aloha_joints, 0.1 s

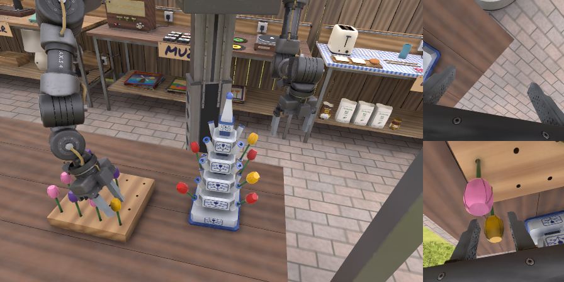R joints 61 45 -116 52 -18 26 52, 552 -449 118, 24 38 -89, -87 49 -2, 43. L joints 10 -3 -20 104 0 -114 20, 440 125 222, 0 0 -100, 0 100 0, 110. Torso joints 933. Camera 1062 -361 691, -76 26 -59, 27 96 7
[0.170, -0.061, -0.346, 1.814, 0.002, -1.994, 0.350, 1.00, 1.061, 0.794, -2.029, 0.912, -0.306, 0.453, 0.902, 0.39, 0.933]

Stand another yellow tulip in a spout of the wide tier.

[0.171, -0.061, -0.347, 1.812, 0.002, -1.994, 0.350, 1.00, 1.056, 0.798, -2.025, 0.919, -0.297, 0.445, 0.899, 0.20, 0.933]
